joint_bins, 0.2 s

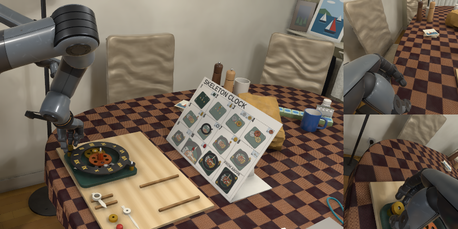R joints 110 63 -130 133 -153 30 -89, 398 -100 67, 2 -1 -100, 77 64 1, 31, tips 17 23 123, 26 70 125, 6 71 125, -13 40 66. L joints 76 94 -84 131 -126 46 -65, 496 168 175, 18 -51 -84, -87 -48 11, 13, tips 16 -26 123, 25 -67 125, 6 -43 74, -13 -40 67. Torso joints 618. Base. Camera -12 -1092 736, 59 68 -44, 79 -61 11

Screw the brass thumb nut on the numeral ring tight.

125 131 131 128 133 128 121 59 128 132 128 128 124 128 128 124 128 128 128 128 128 128 128 128 129 128 127 36 128 128 128 128 128 128 128 128 128 128 128 128 127 128 128 128
